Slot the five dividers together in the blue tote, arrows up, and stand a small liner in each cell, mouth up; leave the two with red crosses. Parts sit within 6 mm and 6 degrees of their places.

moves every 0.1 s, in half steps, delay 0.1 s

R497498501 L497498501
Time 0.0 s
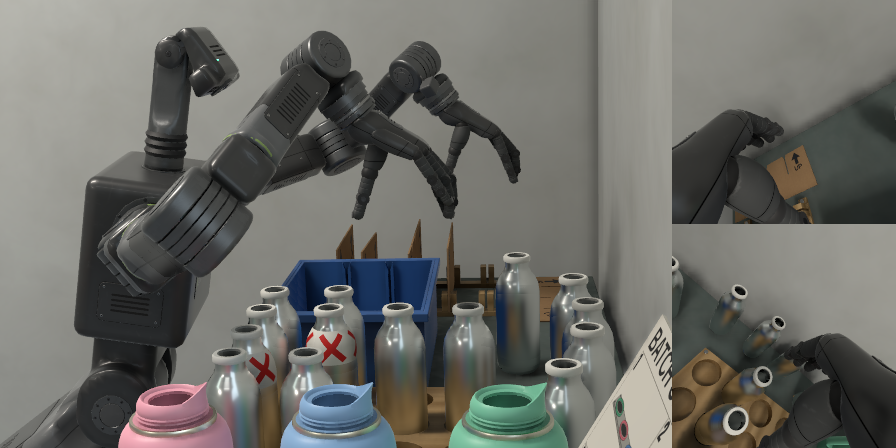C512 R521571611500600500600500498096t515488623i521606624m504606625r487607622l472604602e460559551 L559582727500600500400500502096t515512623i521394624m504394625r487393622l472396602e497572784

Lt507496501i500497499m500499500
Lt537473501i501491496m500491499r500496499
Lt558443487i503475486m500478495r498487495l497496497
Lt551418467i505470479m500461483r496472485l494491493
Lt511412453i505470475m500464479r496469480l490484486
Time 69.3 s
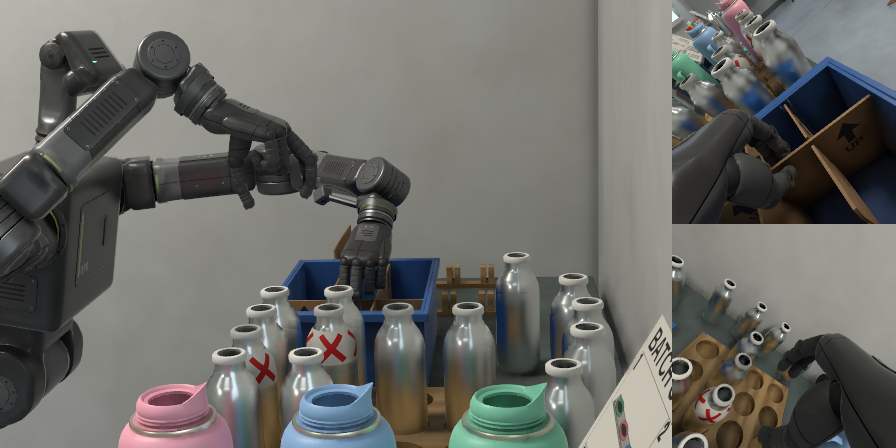C512 R479563607517598498598483488063t515508624i524586626m506586625r490540566l479539559e394564573 L502624682491599491525511596000t517455621i521441623m505442621r491467567l480467562e470580770

Lt500506500i499497500m500497500
Lt501505500m501497500
Lt502506500
Lt500509502i500497500m501497499
Lt498510502i500497500m499495502
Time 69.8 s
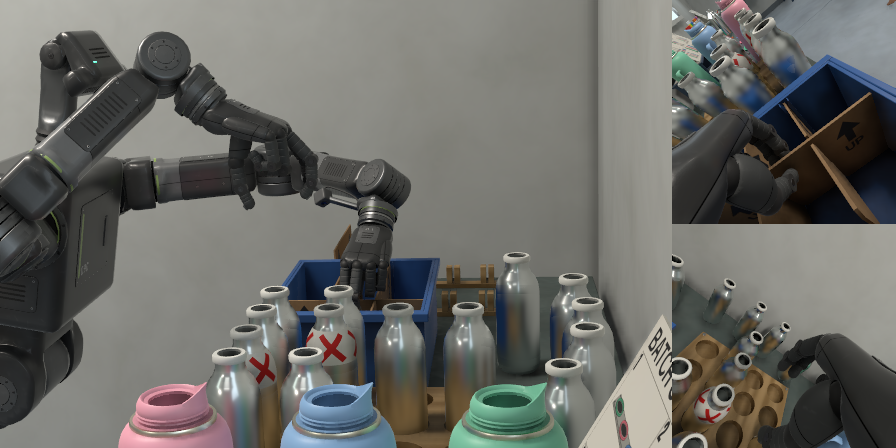C512 R479563607517598498598483488063t515508624i524586626m506586625r490540566l479539559e394564573 L503625682491599492525511596005t518459620i521438623m505440621r491467567l480467562e470580770

Lt497507502i500494501m499495502
Lt498505501i500497501m499497502
Lt499504501i500499501m499499501
L499498502t499504501
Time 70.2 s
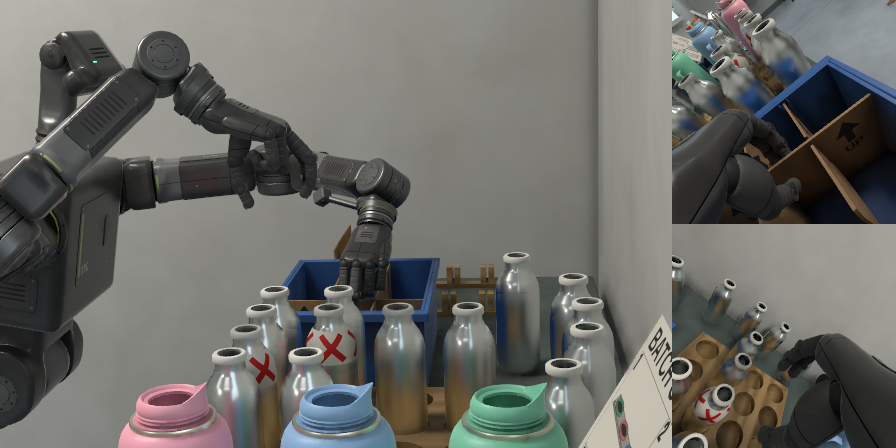C512 R479563607517598498598482488063t515508624i524586626m506586625r490540566l479539559e394564573 L502625682491599492525511596020t516469623i521433624m505435622r491467567l480467562e470580770

Lt499504501m500500501
Li500500501
Lm500499501
L497492501i500499501m500499501e502492496
L499464502m500499501e500478496
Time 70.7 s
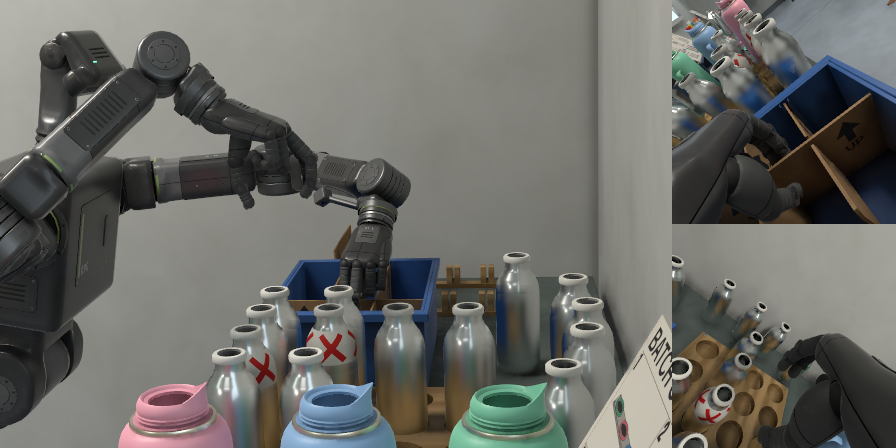C512 R479563607517598498598482488063t515508624i524586626m506586625r490540566l479539559e394564573 L502625682491599492525511596024t515473624i521434625m504435623r491467567l480467562e470580770

L499434506m500499501e496466500
L498424523498494499500m500499501e494460519
L500436546500484500500
L502458564502472501500
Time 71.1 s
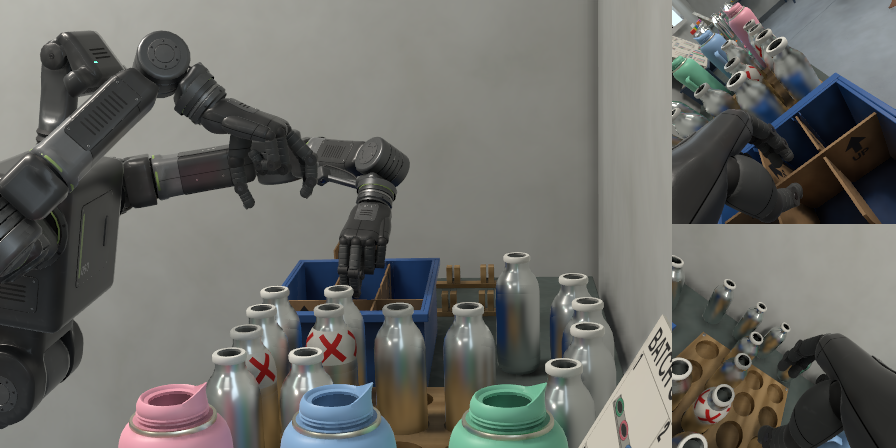C512 R479563607517598498598482488063t515508624i524586626m506586625r490540566l479539559e394564573 L502614683491599491524511597026t515473624i521433626m504433625r491467567l480467562e469573772

L503476573504466502500
L502488580504464502500e469478585
L503490582503462499500e466480583
L501490586503462499500e459480583
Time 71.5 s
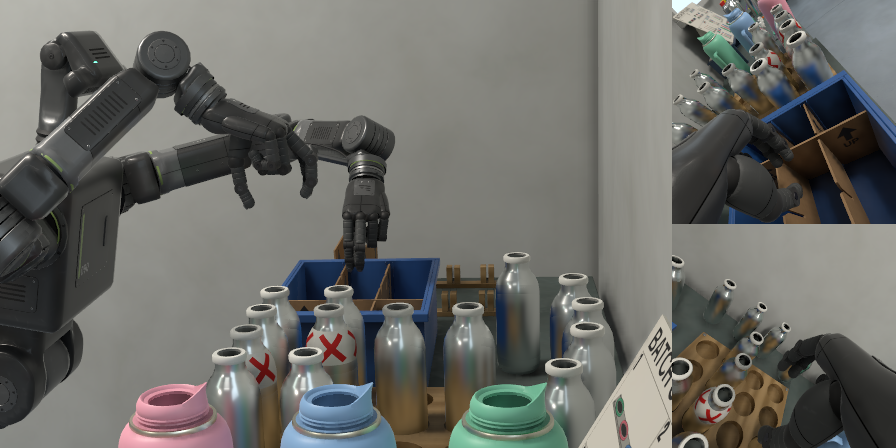C512 R479563607517598498598483488063t515508624i524586626m506586625r490540566l479539559e394564573 L503608698492599491501509600026t515474624i521433626m504432625r491467567l480467562e464568788

L501492586504462502500e459484574
L503490587504462502500e454482569
L503492587504464500500
L502490584503464499500
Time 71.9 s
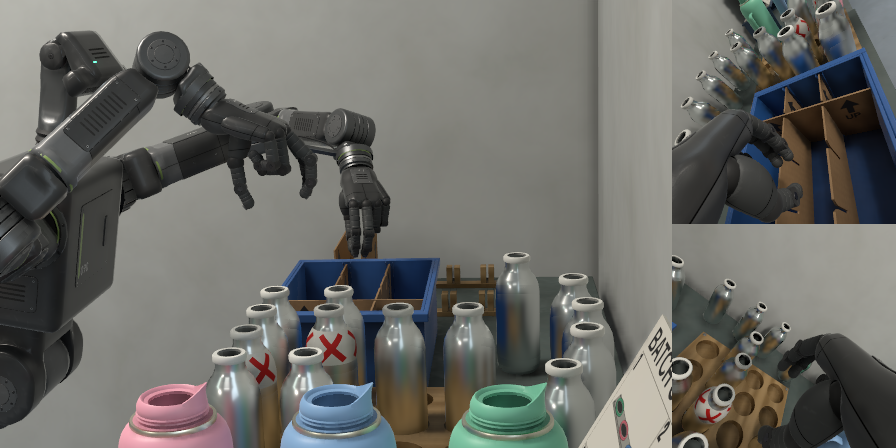C512 R479563607517598498598483488063t515508624i524586626m506586625r490540566l479539559e394564573 L504607716494599492472507596026t515474624i521433626m504432625r491467567l480467562e455564805

L501494586504462500500
L504494585504462500500e449492552
L504494585504464500500e452492544
L502498584504464502500e453500543
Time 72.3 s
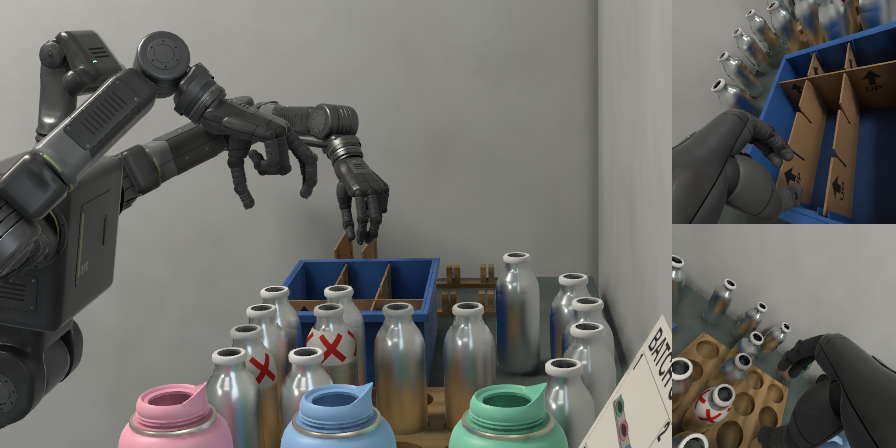C512 R479563607517598498598482488063t515508624i524586626m506586625r490540566l479539559e394564573 L505606734497600493447505585026t515474624i521433626m504432625r491467567l480467562e444562817

L500500583504464500500e454504539
L501506586504462500500e455510537
L505504583503462499500e456514535
L505504583504462500500e461512529
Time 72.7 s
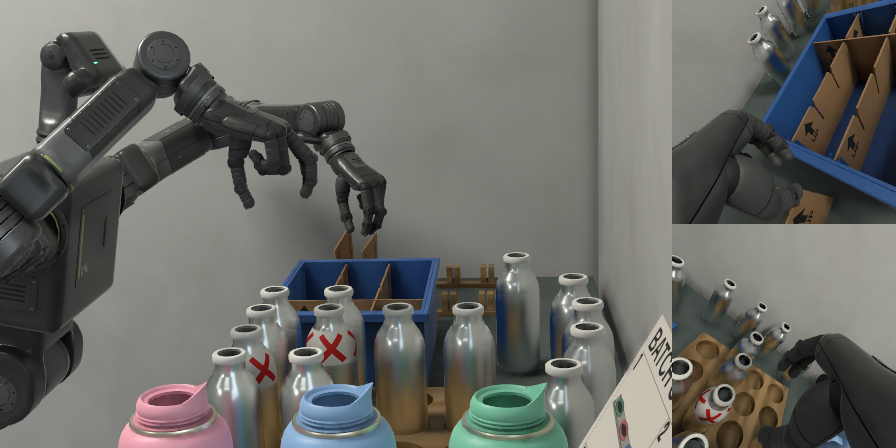C512 R479563607517598498598483488063t515508624i524586626m506586625r490540566l479539559e394564573 L506606752499600495426503567026t515474624i521433626m504432625r491467567l480467562e434564826

L502506584504462502500e459512528
L502506584504462500500
L502506584504464500500
L504504585504464500500
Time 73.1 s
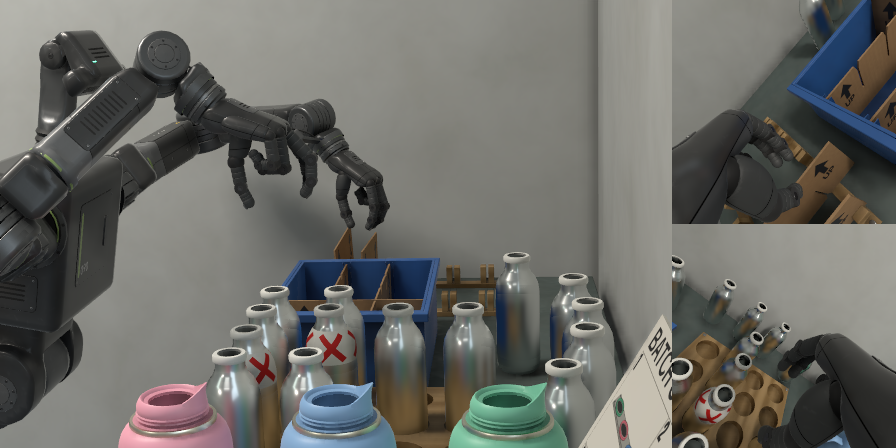C512 R479563608517598498598482488063t515508624i524586626m506586625r490540566l479539559e394564573 L507608768499600496412501547026t515474624i521433626m504432625r491467567l480467562e425567832

L502504580504464502500
L502504571504468500500
L502502555503474499500
L500500530
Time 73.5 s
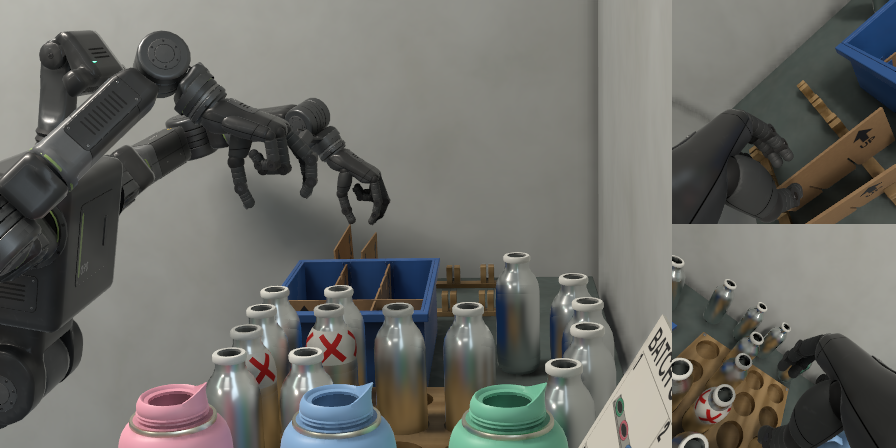C512 R479563608517598498598483488063t515508624i524586626m506586625r490540566l479539559e394564573 L508609787500600499402500520026t515474624i521433626m504432625r491467567l480467562e419571836

L498498510502496501500
L498498499
hold
hold
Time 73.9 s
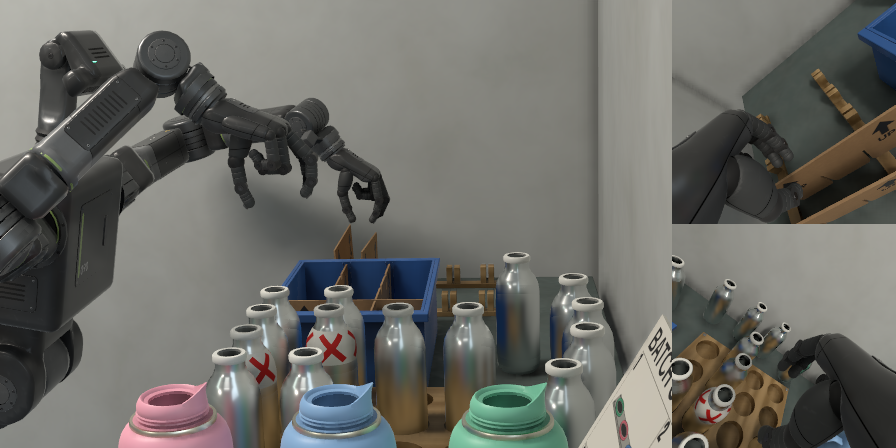C512 R479563608517598498598483488063t515508624i524586626m506586625r490540566l479539559e394564573 L508610791500600500401500513026t515474624i521433626m504432625r491467567l480467562e418572837

hold
hold
L497498497
hold
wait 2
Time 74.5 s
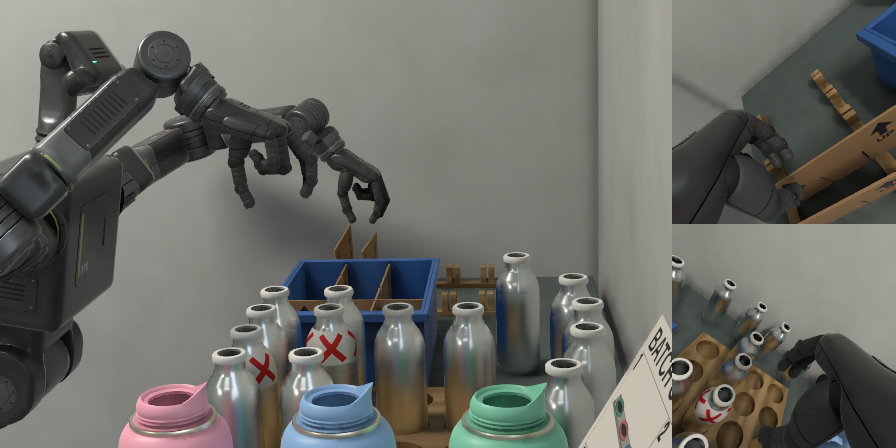C512 R479563608517598498598483488063t515508624i524586626m506586625r490540566l479539559e394564573 L508610791500600500401500514026t515474624i521433626m504432625r491467567l480467562e418571836

L502510477
L506522457e524484486
L506528452
L505526465
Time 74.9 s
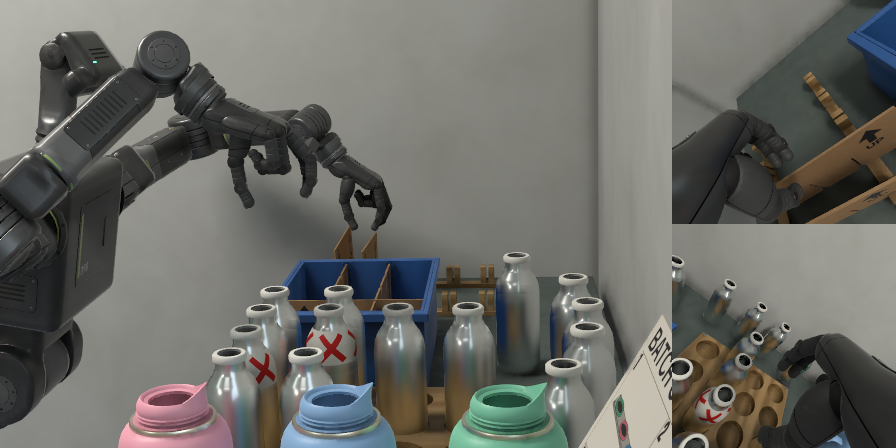C512 R479563608517598498598483488063t515508624i524586626m506586625r490540566l479539559e394564573 L509613785500600500401500514026t515474624i521433626m504432625r491467567l480467562e421570835

L500530480
L499532493
L498532499
L497530501
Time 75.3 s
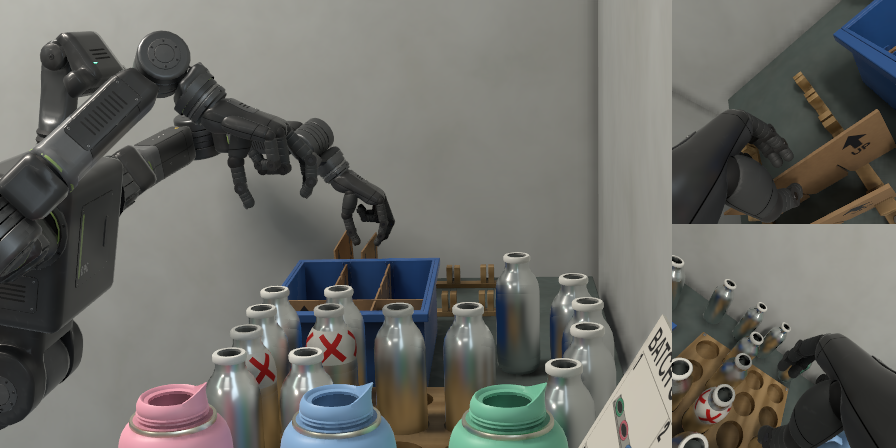C512 R479563608517598498598482488063t515508624i524586626m506586625r490540566l479539559e395564573 L510620781500600500401500514026t515474624i521433626m504432625r491467567l480467562e424570834

L499518502
hold
L498498499
L498498499500502500500
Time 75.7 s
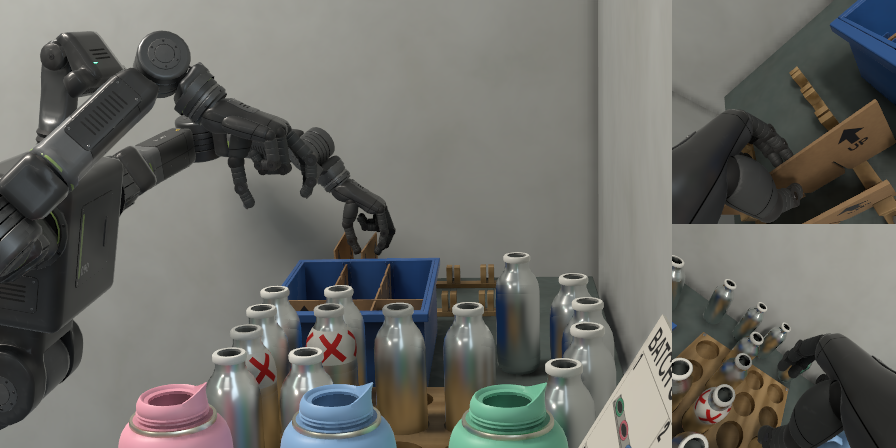C512 R479563608517598498598482488063t515508624i524586626m506586625r490540566l479539559e395564573 L510624781500600500401500514026t515474624i521433626m504432625r491467567l480467562e424571834

hold
hold
Lt500495501i501503500m500503501
Lt499492500i501506499m500506498
Lt500489498
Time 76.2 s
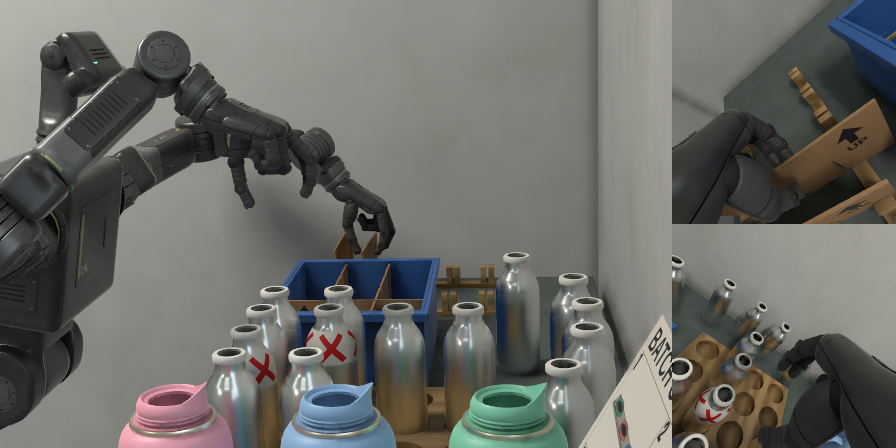C512 R479563608517598498598483488063t515508624i524586626m506586625r490540566l479539559e395564573 L510624781500600500401500514025t515473624i521433626m504433625r491467567l480467562e424571834

Lt501487497i500506498m500506498
Lt502488496i500506498m500505498
Lt502490497i500506498m500505497
Lt502491497i500506498m500505497
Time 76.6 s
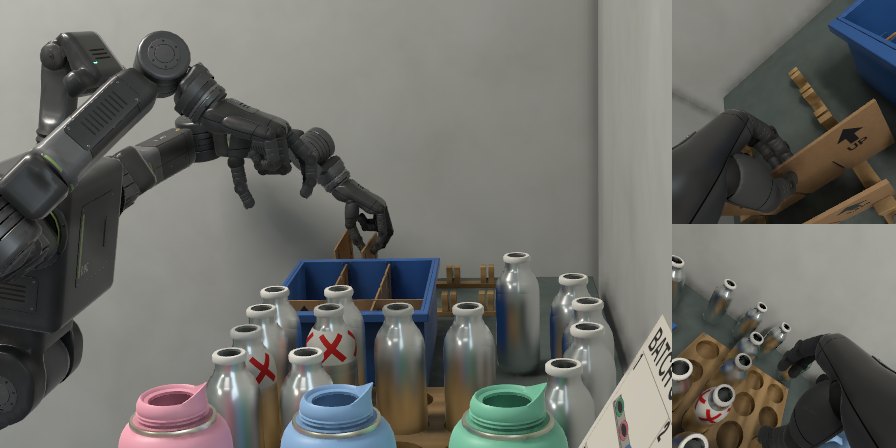C512 R479563608517598498598483488063t515508624i524586626m506586625r490540566l479539559e395564573 L510624781500600500401500514003t516459622i521441624m504441623r491467567l480467562e424571834

Lt501491497m500505497
Lt501490496i500506498m500505497
Lt501490496
Lt500490496
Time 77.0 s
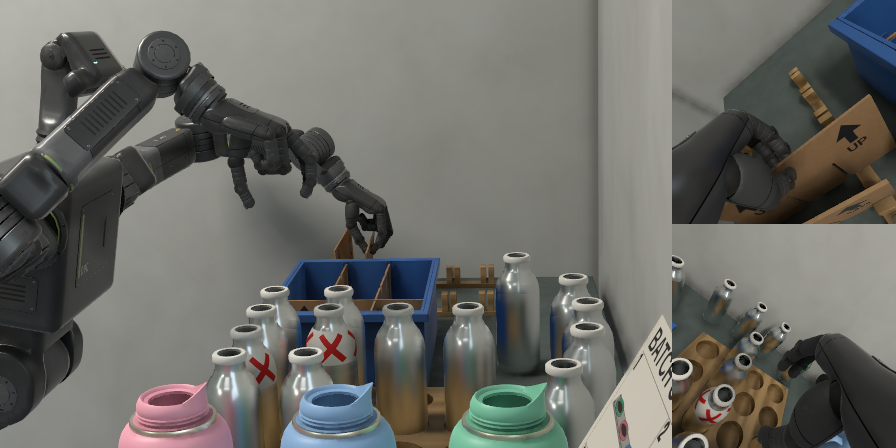C512 R479563608517598498598482488063t515508624i524586626m506586625r490540566l479539559e395564573 L510624781500600500401500514000t517456621i522442623m504443621r491467567l480467562e424571834

hold
L497494501
L497470501
L498444499
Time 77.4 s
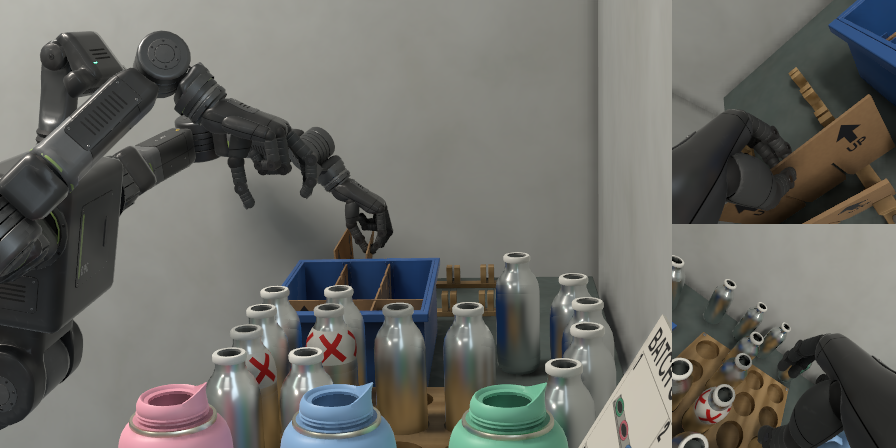C512 R479563608517598498598483488063t515508624i524586626m506586625r490540566l479539559e395564573 L510623781500600500401500514000t516456621i522442624m504443621r491467567l480467562e424571834

L498428499
L498420499e501472494
L498404499e501466492
L499394497e505464489
